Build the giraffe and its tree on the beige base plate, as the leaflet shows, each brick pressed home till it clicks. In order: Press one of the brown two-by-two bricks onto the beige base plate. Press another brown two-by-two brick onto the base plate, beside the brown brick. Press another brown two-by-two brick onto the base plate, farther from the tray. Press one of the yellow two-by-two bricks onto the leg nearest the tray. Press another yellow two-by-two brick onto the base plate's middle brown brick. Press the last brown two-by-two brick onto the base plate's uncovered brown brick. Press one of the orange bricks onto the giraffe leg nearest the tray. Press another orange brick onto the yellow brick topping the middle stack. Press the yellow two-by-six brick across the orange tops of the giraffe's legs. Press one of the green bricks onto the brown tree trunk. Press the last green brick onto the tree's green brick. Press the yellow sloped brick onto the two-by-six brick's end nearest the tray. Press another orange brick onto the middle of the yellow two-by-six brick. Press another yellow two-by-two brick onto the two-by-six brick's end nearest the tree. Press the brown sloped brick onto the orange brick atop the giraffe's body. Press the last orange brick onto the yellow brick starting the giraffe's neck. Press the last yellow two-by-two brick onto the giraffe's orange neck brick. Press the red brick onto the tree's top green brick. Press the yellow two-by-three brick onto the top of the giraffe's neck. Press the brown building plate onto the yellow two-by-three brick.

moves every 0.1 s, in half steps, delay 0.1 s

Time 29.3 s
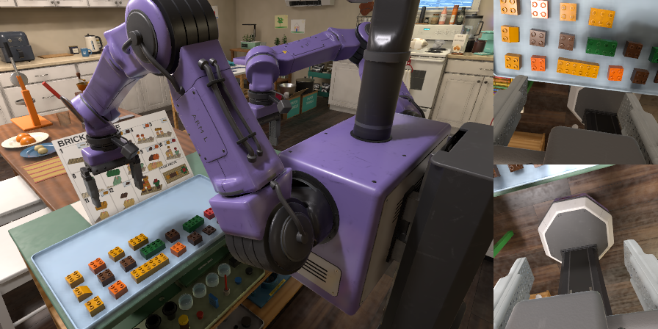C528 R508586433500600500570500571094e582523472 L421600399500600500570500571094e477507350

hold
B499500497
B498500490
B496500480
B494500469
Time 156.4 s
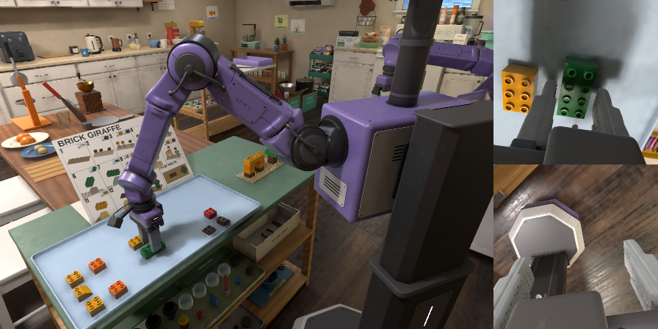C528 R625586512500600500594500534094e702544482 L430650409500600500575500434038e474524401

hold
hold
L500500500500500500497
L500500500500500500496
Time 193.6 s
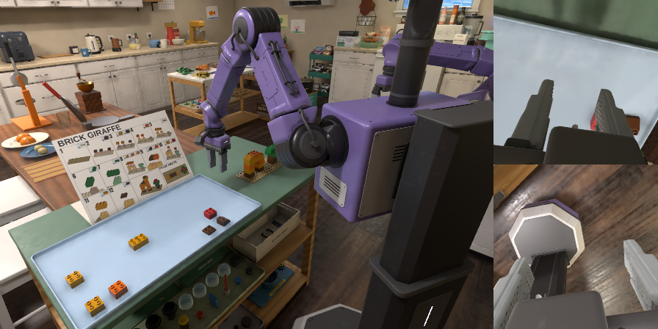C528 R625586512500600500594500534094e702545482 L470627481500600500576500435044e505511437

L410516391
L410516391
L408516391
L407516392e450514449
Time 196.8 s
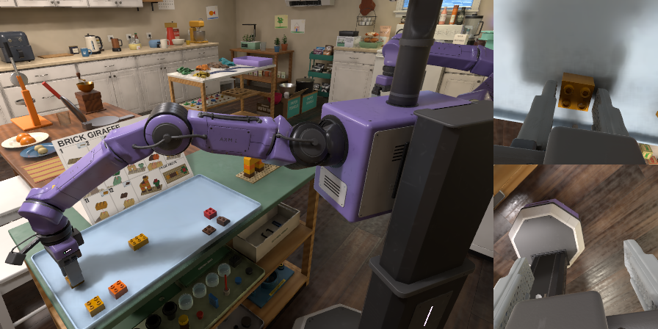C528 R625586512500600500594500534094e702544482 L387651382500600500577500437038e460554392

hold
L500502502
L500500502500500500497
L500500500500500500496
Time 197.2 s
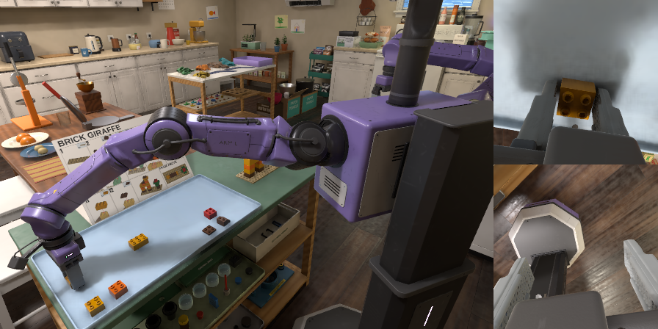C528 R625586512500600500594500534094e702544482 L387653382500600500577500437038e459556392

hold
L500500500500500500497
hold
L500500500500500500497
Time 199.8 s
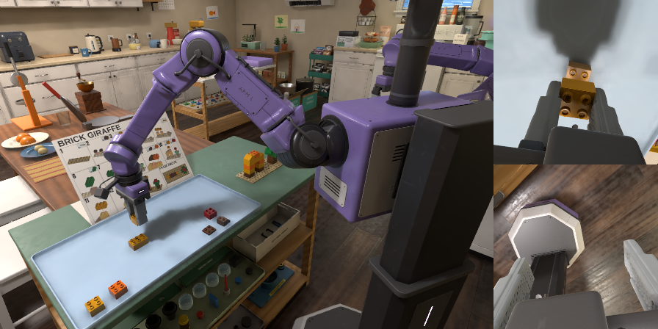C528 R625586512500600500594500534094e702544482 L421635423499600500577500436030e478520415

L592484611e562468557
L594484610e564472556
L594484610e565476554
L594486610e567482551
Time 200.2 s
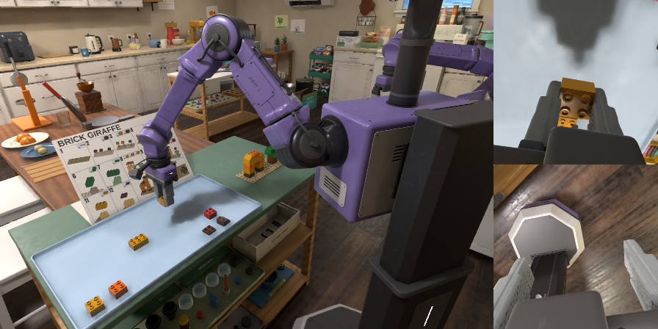C528 R625586512500600500594500534094e702544482 L437632442500600500577500436030e489515426

L592486611e568486549
L592486611502502500500e568490547
L592484609e569492544
L593484608e569496542
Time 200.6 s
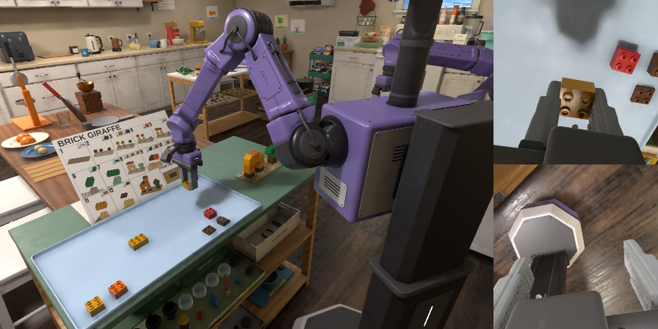C528 R625586512500600500594500534094e702544482 L452630460499600500577500436030e501512435

L593484608e568500541
L594484610e566504539
L592484611e563508538
L592484611e561512536
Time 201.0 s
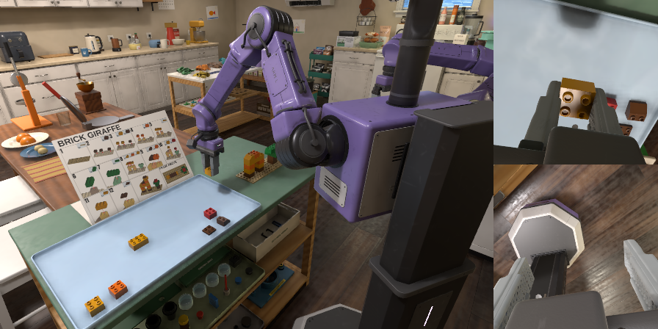C528 R625586512500600500594500534094e702544482 L468627479499600500576500436030e513511442

L592486611e558516535
L592486611e556520535
L592486611e541522531
L592488609500502498500e519520526
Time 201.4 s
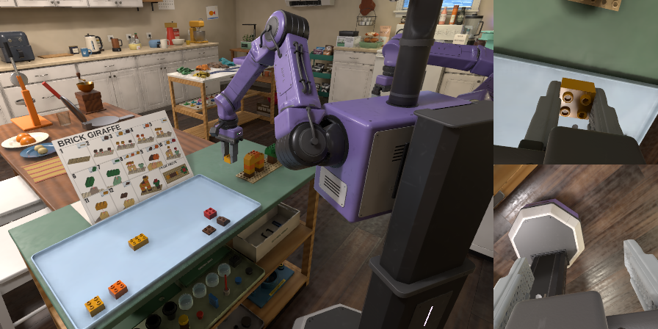C528 R625586512500600500594500534094e702544482 L484624498499600500576500436030e524514448

L592492609e504524526
L590496609e497530530
L589502605502500500500e496536534
L580506597e495540536
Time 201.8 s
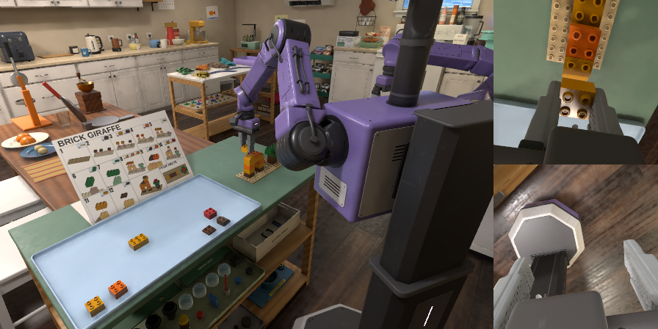C528 R625586512500600500594500534094e702544482 L500623516500600499576499435030e527518454

L562514573e491536531
L538520546e486530524
L518518520
L506510507
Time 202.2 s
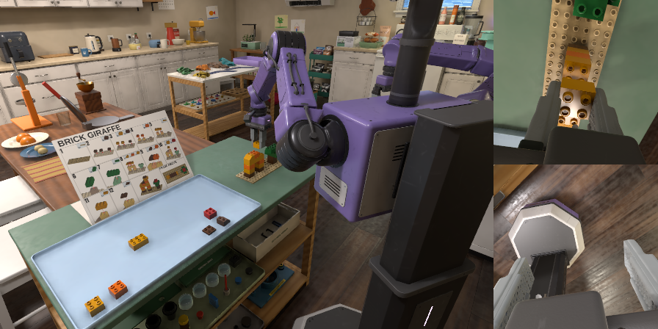C528 R625586512500600500594500534094e702544482 L510626528500600499576500435030e526525459

hold
L500500500
hold
hold
hold
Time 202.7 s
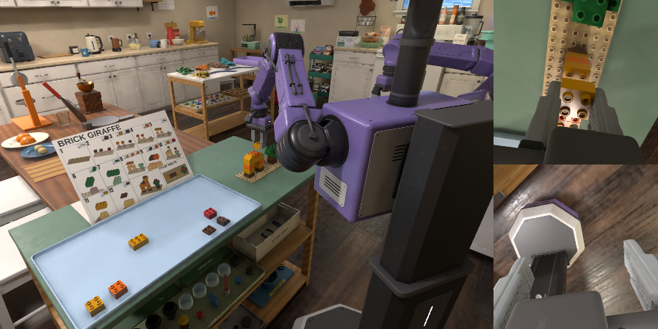C528 R625586512500600500594500534094e702544482 L510626529500600500576500435030e525526460

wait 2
L500508500
L500516500
L500522500
L500522500
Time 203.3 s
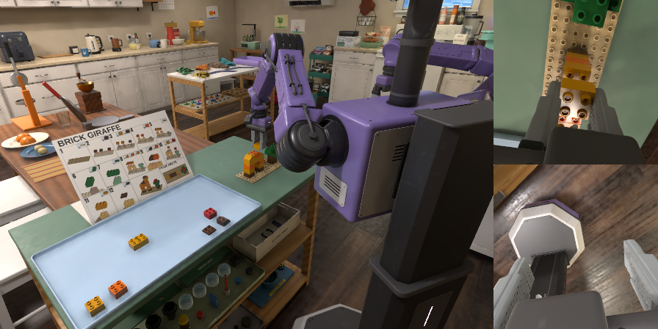C528 R625586512500600500594500534094e702544482 L510627529500600500576500435030e525526460

L500522500
L500520498502500500500
L500516498
L498512499
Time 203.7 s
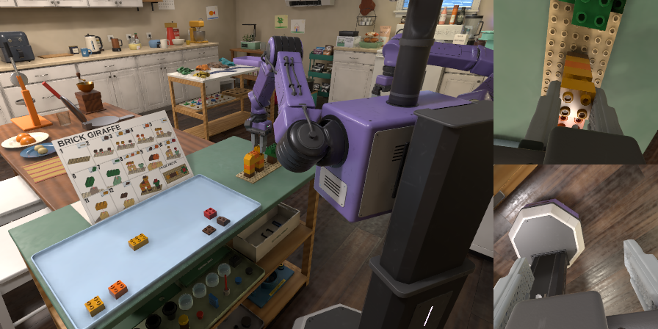C528 R625586512500600500594500534094e702544482 L510631529500600500576500435030e524528462

L500510500
L500510500
L500510500
L500514500
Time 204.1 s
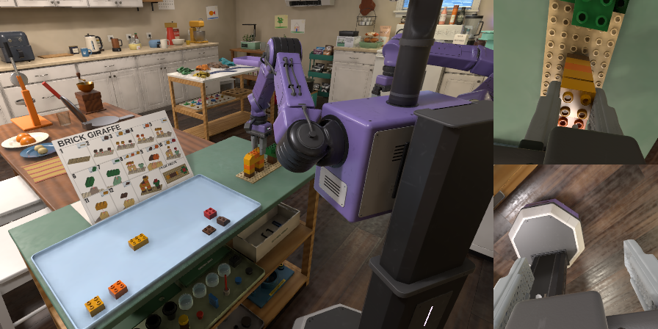C528 R625586512500600500594500534094e702544482 L510633529500600501576500435030e524529462

L500520500498500499500
L500524500
L500522500
hold
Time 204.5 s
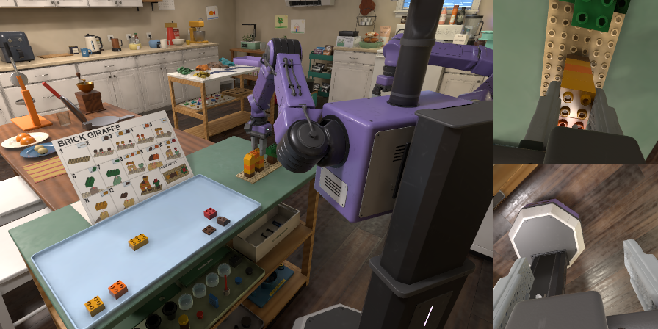C528 R625586512500600500594500534094e702544482 L510634529500600500576500435030e524530463

hold
hold
L500510500
L500502500500500500514
L500500500
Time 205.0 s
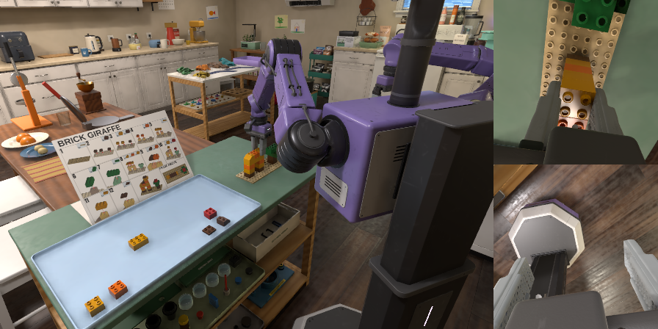C528 R625586512500600500594500534094e702544482 L510634529500600500576500435030e524530463

hold
hold
hold
hold
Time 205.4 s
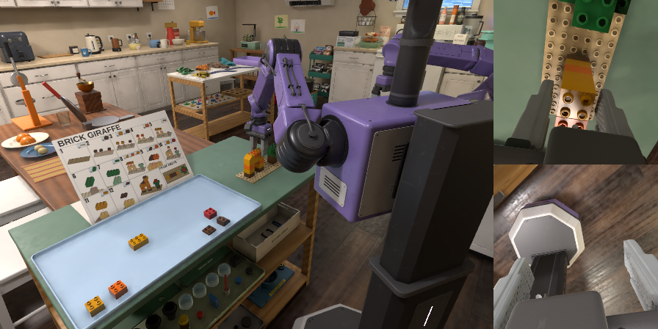C528 R625586512500600500594500534094e702544482 L510634529500600500576500435044e524529462

hold
L500480498
L498458492
L488438468
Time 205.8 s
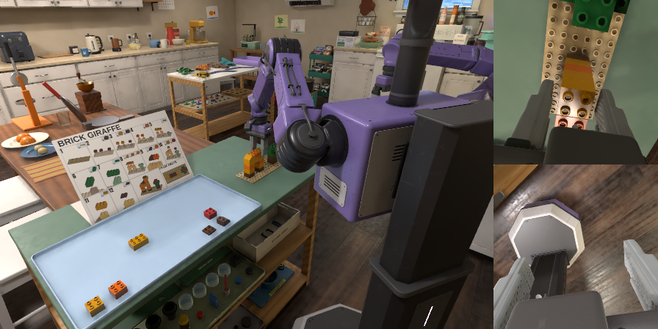C528 R625586512500600500594500534094e702544482 L510632529500600500576500435044e524529462

L478440438
L465458404500498500500
L458482383
L453502370498496499500
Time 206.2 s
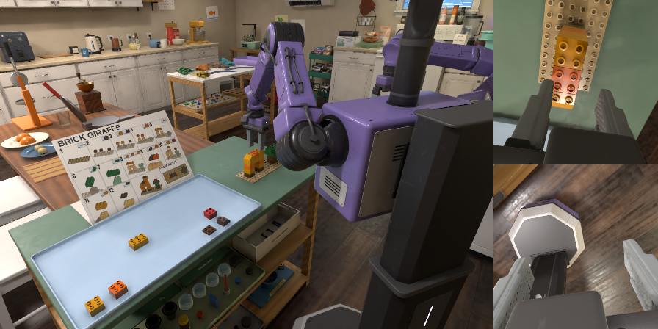C528 R625586512500600500594500534094e702544482 L506623518500600501576501435044e523519454

L452512368
L452522368498496500500e479462441
L454530369e478470448
L454536369498496500500e476478453
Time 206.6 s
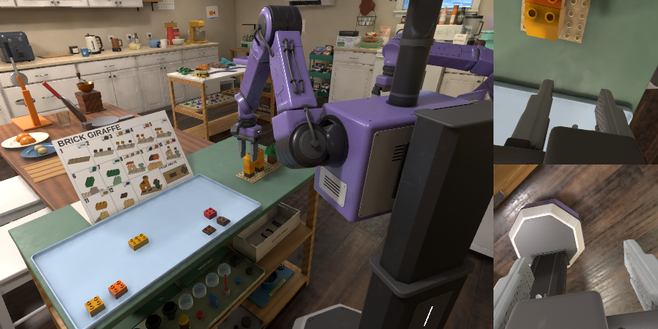C528 R625586512500600500594500534094e702544482 L498625496500600501578500437044e519510443

L453536372e466484457
L446538376498496500500
L439538381
L436540384500496500500
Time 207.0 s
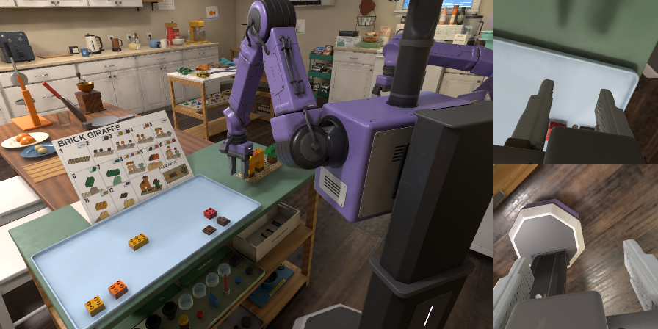C528 R625586512500600500594500534094e702545482 L489632474500600500579500438044e514507434

L438540384
L454540382498496500500
L471536384
L487528400
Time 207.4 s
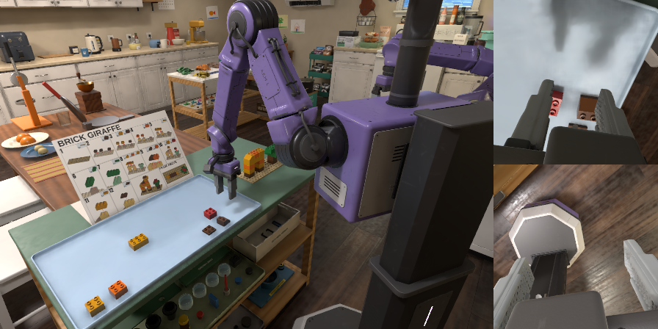C528 R625586512500600500594500534094e702545482 L480639454501600501580500440044e503507427

L493520425
L497512457
hold
hold
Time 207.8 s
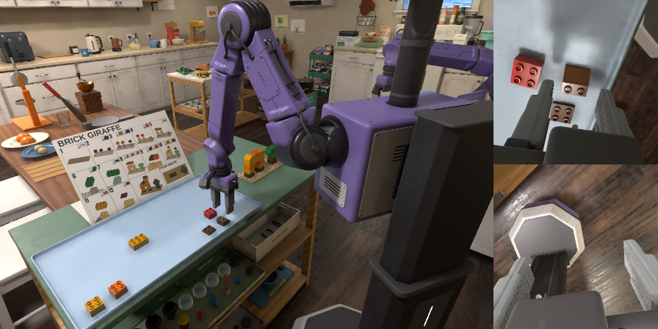C528 R625586512500600500594500534094e702545482 L479642442500600500580500440044e499508423

hold
hold
L498512499500500500497
L497526497
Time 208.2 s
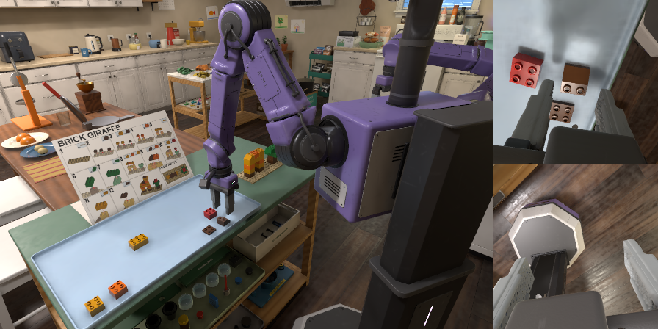C528 R625586512500600500594500534094e702544482 L479642442500600500580500440044e499508423

L497544497
L498552499500500500497
L500550500
L500540500
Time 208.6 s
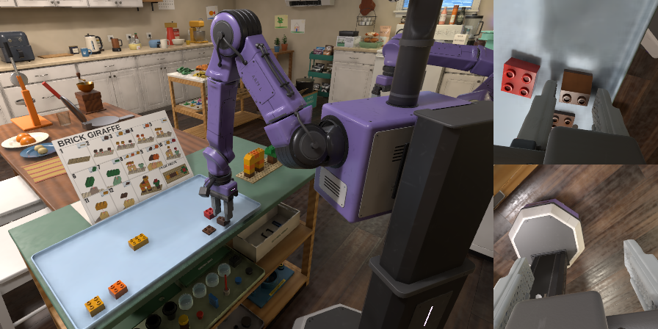C528 R625586512500600500594500534094e702544482 L478649441500600500580500440038e494512427

L502524500
hold
L500502500
L500500500500500500497
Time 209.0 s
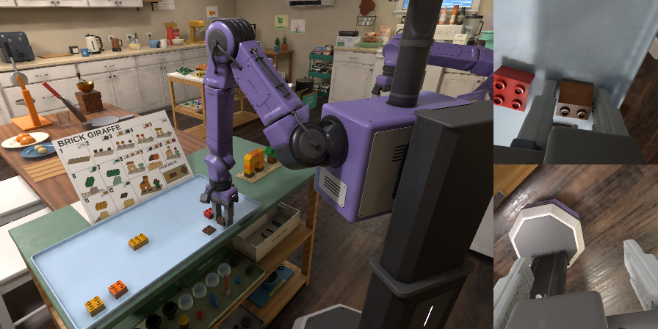C528 R625586512500600500594500534094e702544482 L478654441500600500580500440038e490516431

L500500500500500500496
L500500500
L500500500500500500497
hold
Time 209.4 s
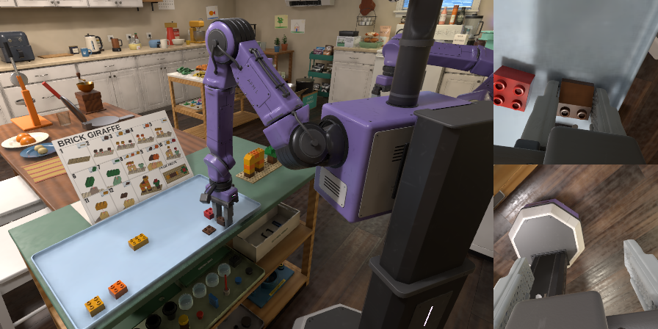C528 R625586512500600500594500534094e702544482 L478654441500600500580500440031e490516431

L500500500500500500497
hold
hold
L500500500500500500496
L500500500500500500508
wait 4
L500478500500500500490
L500458502
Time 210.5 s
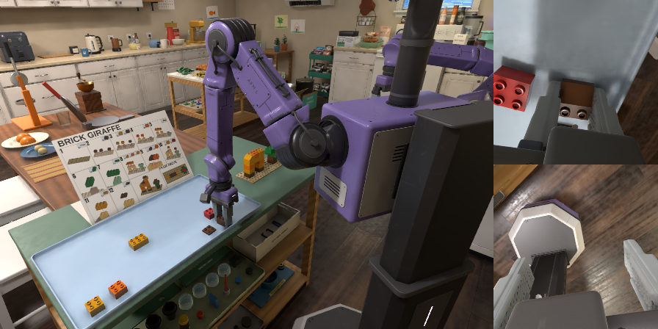C528 R625586512500600500594500534094e702544482 L478654441500600500580500440031e490516431

L500438508500490500500
L500436516500478500500
L501446527500466500500
L500460533500458500500
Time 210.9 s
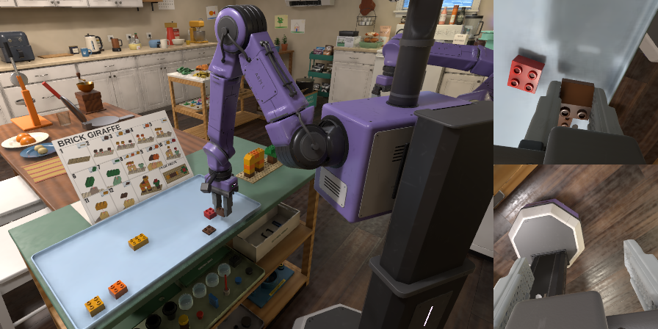C528 R625586512500600500594500534094e702544482 L478644443500600500584500446030e496510426

L500474539500454500500
L498480542500452500500
L501484543500452500500
L501486545500452500500e533500531
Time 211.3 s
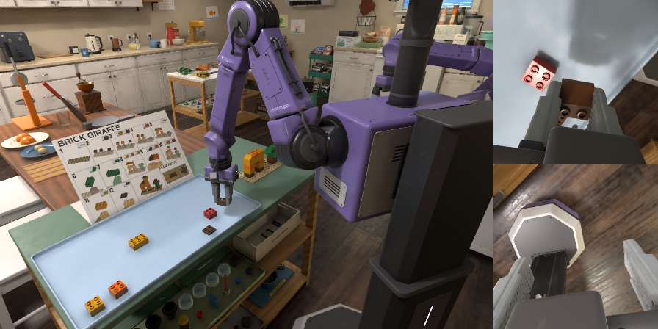C528 R625586512500600500594500534094e702544482 L478639450500600500596500471030e503507427

L505486544502454500500e533502533
L507486546502454500500e535502530
L511486543502454500500
L515486542500452500500
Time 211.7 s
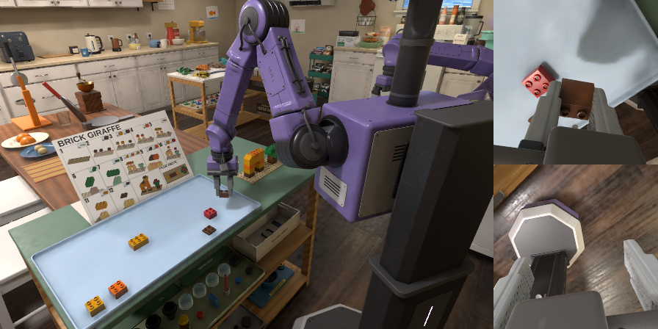C528 R625586512500600500594500534094e702544482 L479636457500600500600500499030e509507433

L520488538500452500500
L524488537500452500500
L528488536500452500500
L530486536500454498500
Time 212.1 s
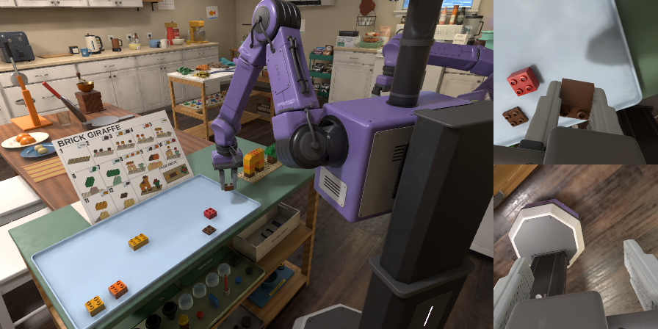C528 R625586512500600500594500534094e702544482 L483634464499600500596501527030e517507437

L528486536501454498500
L524486537502454500500
L520488538502452500500
L519488541500452500500
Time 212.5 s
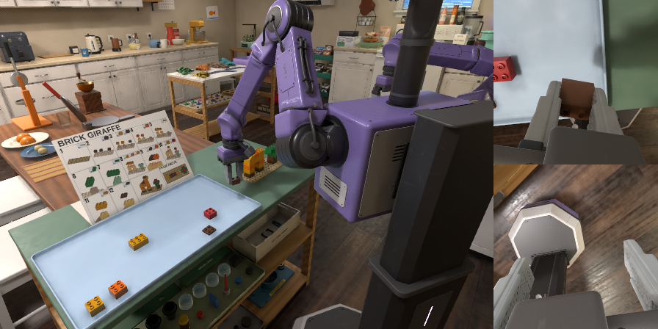C528 R625586512500600500594500534094e702544482 L487632470500600500585500553030e524508440

L517488543500452500500
L517488543500454500500e524508513
L515486544500454500500e507504504
L513486542502452500500e494500500
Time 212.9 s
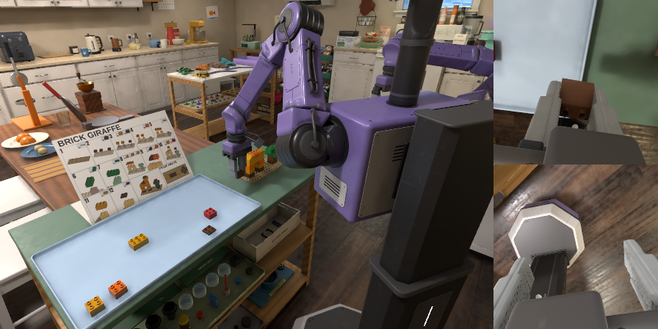C528 R625586512500600500594500534094e702544482 L490630478499600500566501575030e531510443

L513486542501452498500e492500500
L513488542502452500500e492500502
L515488544500454500500e497504505
L515488544500454500500e497504505
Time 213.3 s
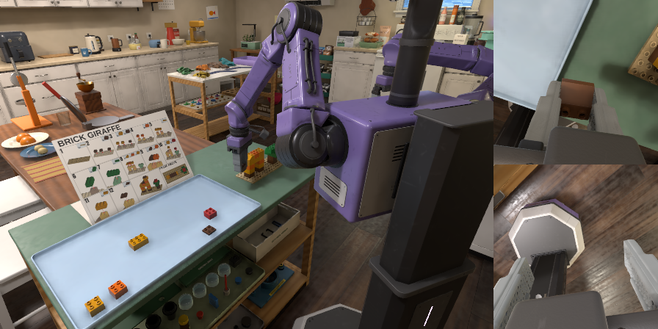C528 R625586512500600500594500534094e702544482 L493628485500600500543500590030e530510444

L513486544500452500500e495504505
L513488542500452500500e498506507
L513488542500452500500e496506507
L515488542500452500500e494506508
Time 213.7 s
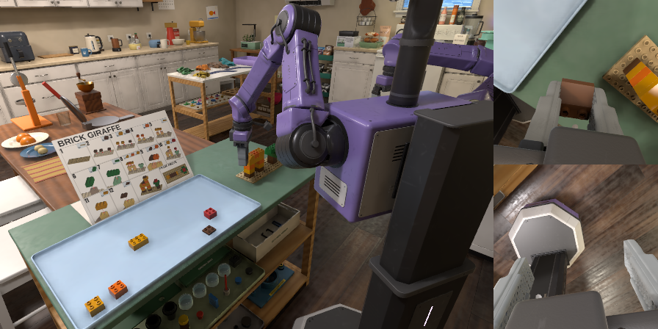C528 R625586512500600500594500534094e702544482 L495625492500600500516500599030e530511445

L515488544502452500500e492506508
L513488544502452500500e494506510
L513490544502452500500e497510513
L513490544500452500500e495510514
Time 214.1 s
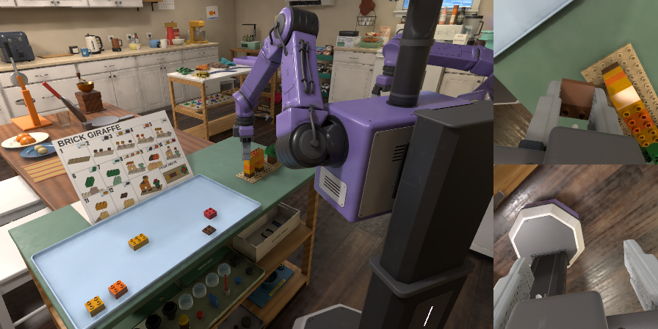C528 R625586512500600500594500534094e702544482 L497623500500600500487500599030e529512446

L515492544500452500500e496512516
L515492544500454500500e493512514
L515494544500454500500e496514516
L513494544500454500500e494516516
